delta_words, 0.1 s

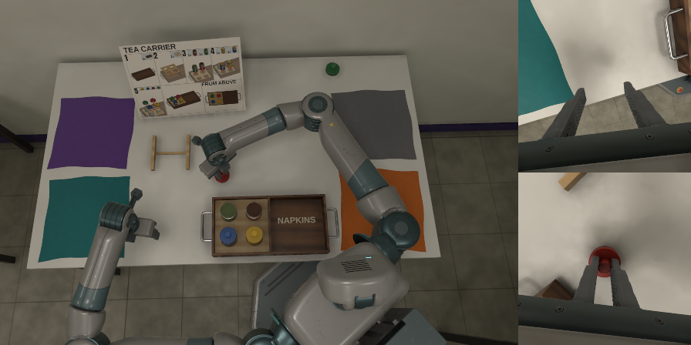R -139 1390 462, 0 100 0, 71 0 70, 21. L -366 1259 215, 0 100 0, 99 0 -14, 67. Base. Camera 1417, 0 95 32, 100 0 0

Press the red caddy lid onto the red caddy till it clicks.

R right 1 up 15 close 21 L right 0 B500500500
